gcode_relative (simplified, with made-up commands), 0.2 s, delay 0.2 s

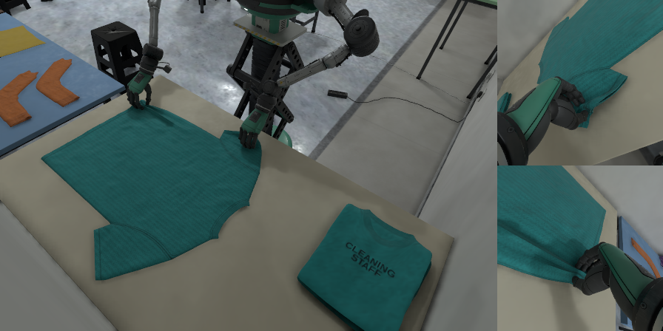R 568 -182 15, 1 0 -100, 100 7 1, 17, tips 16 32 123, 21 63 125, 4 65 125, -12 66 122, -28 68 109. L 419 282 15, 1 -1 -100, -100 -6 -1, 16, tips 15 -33 123, 21 -63 125, 4 -64 125, -12 -66 122, -28 -68 109. Base. Camera 1087 829 852, -51 -41 -75, -66 75 5

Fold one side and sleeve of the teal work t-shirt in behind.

T1 G91 G1 X1.1 Y0.0 Z1.2 A0.0 B0.0 C0.0 S0.0
T1 M100 (thumb) 1.8 12.2 -4.8
T1 M100 (index) 0.0 -6.8 -2.8
T1 M100 (middle) 0.8 -3.8 -1.0
T1 M100 (ring) 0.0 -1.6 0.0
T1 M100 (little) -0.1 -1.6 0.0
T2 G91 G1 X2.2 Y0.2 Z1.5 A0.0 B0.0 C0.0 S6.4
T2 M100 (thumb) 1.7 -13.3 -4.2
T2 M100 (index) 0.0 6.2 -1.7
T2 M100 (middle) 0.0 1.7 -1.6
T2 M100 (ring) 0.0 2.8 0.0
T2 M100 (little) -0.1 3.6 0.0
